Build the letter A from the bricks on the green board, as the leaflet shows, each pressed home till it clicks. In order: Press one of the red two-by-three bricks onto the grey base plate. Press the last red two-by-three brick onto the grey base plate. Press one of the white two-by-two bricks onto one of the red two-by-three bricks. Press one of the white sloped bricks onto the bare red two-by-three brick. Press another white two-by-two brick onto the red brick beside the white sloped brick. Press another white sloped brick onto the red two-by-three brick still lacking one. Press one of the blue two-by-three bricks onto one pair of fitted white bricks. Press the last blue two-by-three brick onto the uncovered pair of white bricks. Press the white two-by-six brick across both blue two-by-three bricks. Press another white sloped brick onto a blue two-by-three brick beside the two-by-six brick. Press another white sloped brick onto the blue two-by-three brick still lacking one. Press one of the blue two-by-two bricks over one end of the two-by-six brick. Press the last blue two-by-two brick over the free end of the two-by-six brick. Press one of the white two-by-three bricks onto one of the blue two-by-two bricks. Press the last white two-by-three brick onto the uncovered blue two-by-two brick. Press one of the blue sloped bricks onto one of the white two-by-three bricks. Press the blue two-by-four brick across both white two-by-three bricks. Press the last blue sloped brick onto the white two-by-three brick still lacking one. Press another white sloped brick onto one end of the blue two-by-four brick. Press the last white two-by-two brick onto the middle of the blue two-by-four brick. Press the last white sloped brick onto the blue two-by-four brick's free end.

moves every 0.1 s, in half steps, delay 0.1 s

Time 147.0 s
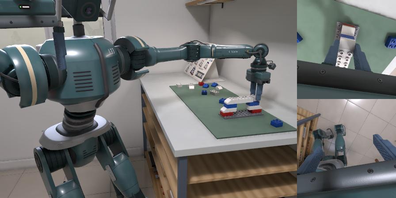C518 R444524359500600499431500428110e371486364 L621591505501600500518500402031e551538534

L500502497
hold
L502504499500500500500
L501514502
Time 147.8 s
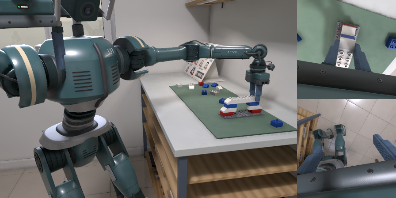C518 R443524359501600499431500427110e371486364 L620592505501600500518499402031e551538534

L500504500503500500500
L500502500
hold
hold
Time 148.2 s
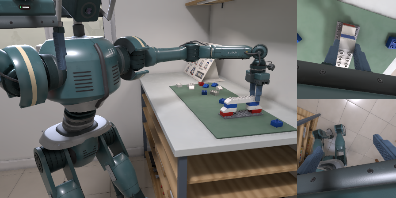C518 R444524359500600499431500428110e371486364 L620592505501600501518500402031e550538534

L500502500501500502514
hold
hold
hold
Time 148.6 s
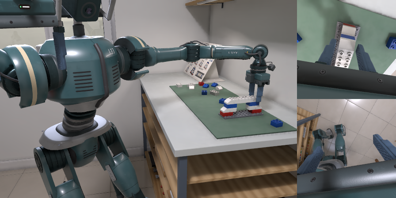C518 R444524359500600499431500428110e371486364 L620592505501600501518501402045e551538534

L500496500
L502482499
L502464496
L505442482500498500500
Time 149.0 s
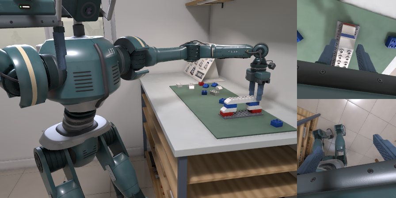C518 R444524359500600499431500427110e371486364 L621588504501600501518501402045e551537533

L507436465500496500500
L515472438500492500500
L523520415500490500500
L526546406500490500500
